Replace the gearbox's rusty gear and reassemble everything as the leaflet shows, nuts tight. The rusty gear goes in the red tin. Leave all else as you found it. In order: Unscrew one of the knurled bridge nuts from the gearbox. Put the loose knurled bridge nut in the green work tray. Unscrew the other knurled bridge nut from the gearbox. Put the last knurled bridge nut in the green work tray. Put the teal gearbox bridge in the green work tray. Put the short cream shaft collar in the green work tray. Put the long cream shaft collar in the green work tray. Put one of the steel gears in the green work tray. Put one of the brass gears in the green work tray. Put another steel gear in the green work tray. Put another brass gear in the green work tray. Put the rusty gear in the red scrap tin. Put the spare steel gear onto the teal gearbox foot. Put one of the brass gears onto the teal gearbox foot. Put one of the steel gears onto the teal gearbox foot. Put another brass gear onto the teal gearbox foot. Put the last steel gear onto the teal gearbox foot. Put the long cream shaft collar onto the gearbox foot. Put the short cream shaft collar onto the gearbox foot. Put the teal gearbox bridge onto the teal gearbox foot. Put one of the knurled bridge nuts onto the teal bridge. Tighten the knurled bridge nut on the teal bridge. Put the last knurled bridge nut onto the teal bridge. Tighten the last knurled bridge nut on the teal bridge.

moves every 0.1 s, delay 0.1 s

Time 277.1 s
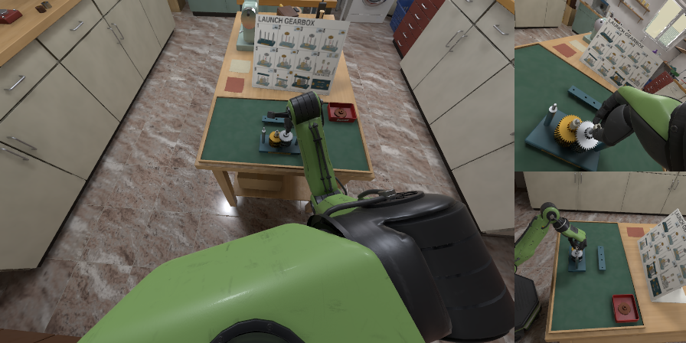C563 R530628362500600500513500599006t515536624i524557625m506557625r490542556e555625286

R499503499500499500500
R499505499
R500506500
R500505500
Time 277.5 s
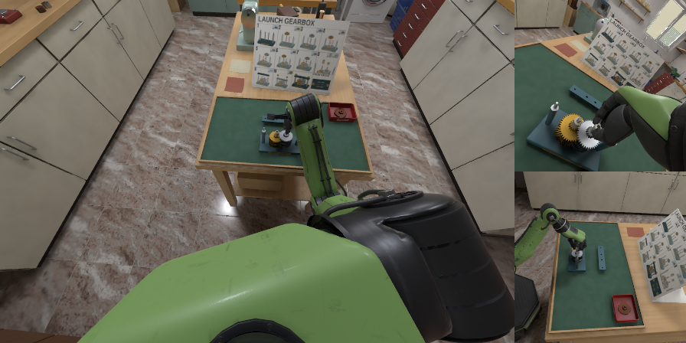C563 R530629362500600500512500599006t515536624i524557625m506557625r490542556e555625286

hold
hold
hold
R500503500
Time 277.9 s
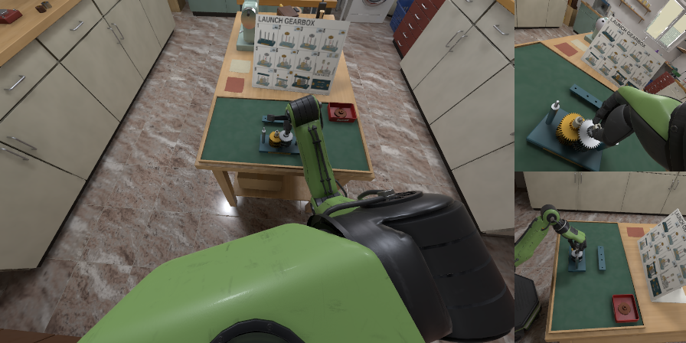C563 R530630362500600500512500599006t515536624i524557626m506557625r490542556e555625285

R500506500500499500500
R500508500
R500507500t501509498i499495499m500495498r500501500
R500505500t500503499i500498499m500498499r500501500
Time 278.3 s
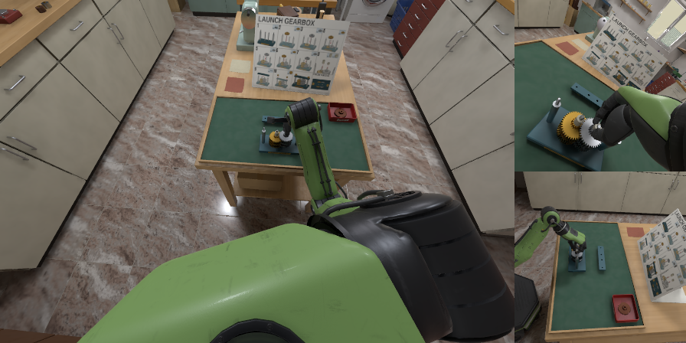C563 R530632362500600500511500599006t515536624i524557626m506557625r490542556e555626284

Rt500499500i500501500m500501500r500499500
Rt500498500i500502500m500502500r500499500
Rt500497500i500504500m500504500
Rt500496500i500504500m500504500
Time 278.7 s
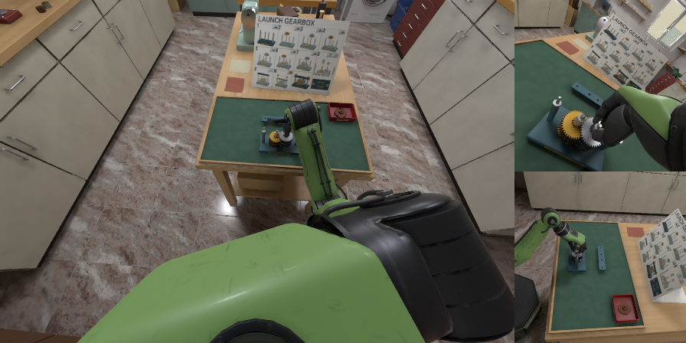C563 R530633362500600500511500599011t515533624i524559626m506559625r490542556e555626283

Rt500493500i500509500m500508500r500499504
Rt500495500i500507500r500498506
Rm500504500r500499507
R500499500r500500506
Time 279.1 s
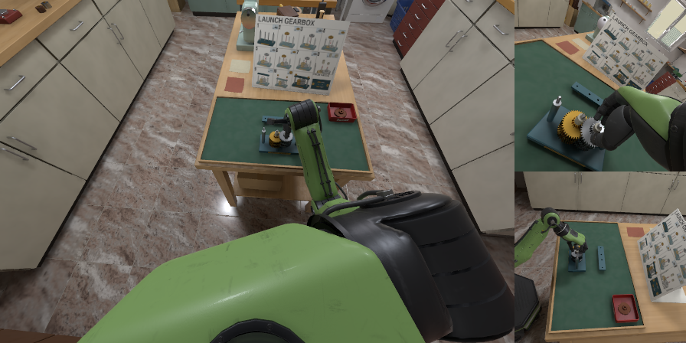C563 R530633362500600500511500599025t515527624i524567626m506567625r490540561e555626283

R500495500r500500504
R500489500500501500500t500496500i500503500m500503500
R500484500t500489500i500510500m500510500
R500481502500501500500
